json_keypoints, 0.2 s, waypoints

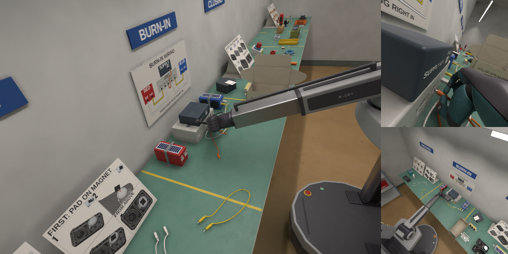R 814 -119 34, 33 -29 -90, -16 -95 25, 0, tips 18 37 105, 20 55 103, 7 33 70, -7 29 64, -17 31 56. Base. Camera 565 873 785, 29 -76 -58, -96 -25 -15
{"arm": {"points": [775.0, -84.7, 142.3, 815.7, -109.9, 31.8, 812.5, -129.0, 36.8], "thumb": [18.3, 37.1, 104.5], "index": [19.7, 55.5, 103.3], "middle": [6.6, 32.5, 69.6], "ring": [-7.5, 28.7, 63.9], "little": [-16.6, 30.5, 56.0]}, "base": [0.0, 0.0, 0.000]}

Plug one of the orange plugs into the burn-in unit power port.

{"arm": {"points": [776.9, -86.3, 146.0, 817.7, -109.8, 35.1, 815.0, -129.0, 40.0], "thumb": [17.5, 42.0, 100.5], "index": [21.3, 47.5, 98.3], "ring": [-8.0, 28.7, 63.3], "little": [-16.5, 30.5, 57.3]}, "base": [-0.1, 0.0, 0.000]}
